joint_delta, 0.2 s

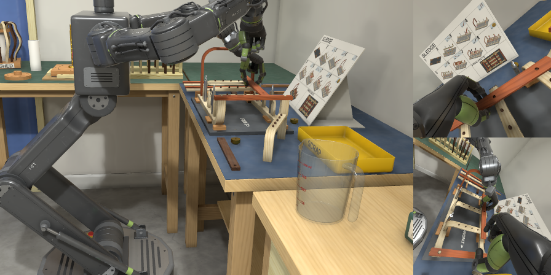R joints 106 61 -81 100 119 -77 -27, 444 -213 1063, 0 0 -100, 33 94 0, 24, tips 17 19 106, 16 74 107, 6 43 74, -10 41 66, -21 39 59. L joints 101 20 -96 99 60 -80 84, 533 11 951, 5 1 -100, -100 -1 -5, 21, tips 15 -28 124, 23 -64 126, 6 -64 125, -10 -40 61, -21 -40 55. Torso joints 345. Base. Camera 120 -1477 1264, 16 93 -33, 99 -16 4

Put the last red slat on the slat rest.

R500500500500500500500499t500499500i500500500m500501499l500500500 L514499514495517488488485t502480493i498511496m500508497r500500498l500500498 B500500500
